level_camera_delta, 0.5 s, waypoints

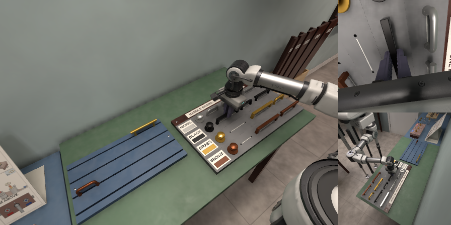R 223 561 523, 1 100 0, -54 1 84, 11. Base. Camera 613, -6 71 70, 100 8 0

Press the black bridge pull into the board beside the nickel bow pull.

R500499500500500500516 B500500500
